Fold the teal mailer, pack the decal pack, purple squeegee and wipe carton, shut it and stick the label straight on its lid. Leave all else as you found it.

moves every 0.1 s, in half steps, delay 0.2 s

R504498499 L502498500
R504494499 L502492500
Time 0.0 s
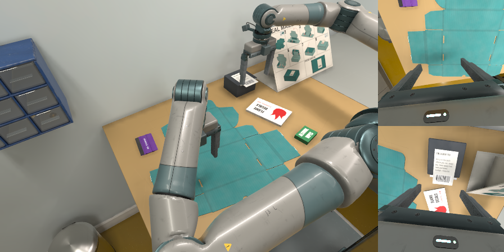C545 R567645467500600500587500549128e650587481 L498645352500600500587500549128e494604272

R502482500e496486499 L504482499e498482502
R502464500e496468499 L504464499e498464502
R502446500e496450499 L504448499e498448502
R503436497e498442498 L504436499e498442502
R504432499e497440497 L504430499e499438504
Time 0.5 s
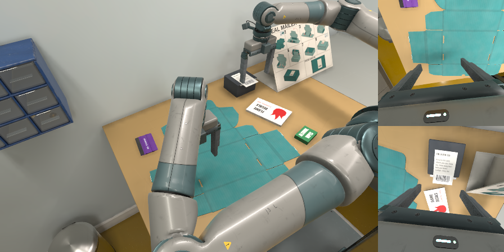C545 R567642467500600500587500549128e650585481 L498642352500600500587500549128e494601272

R504440499e496448499 L502440500e497446505
R502444500e496450499 L502444500e498448502
R502448500e496450499 L502446500e498448502
R502444500e496446499 L502444498e500444500
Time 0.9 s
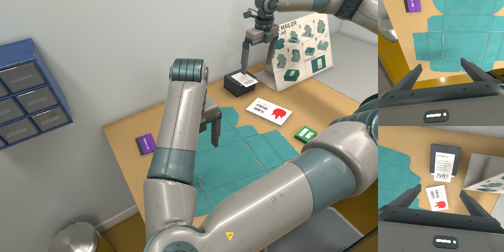C545 R567631467500600500587500549128e650574481 L498631352500600500587500549128e494591272

R504450499e498450498 L503450497e500446500
R504462499e498462500 L504462499e502452498
Re498482500
hold
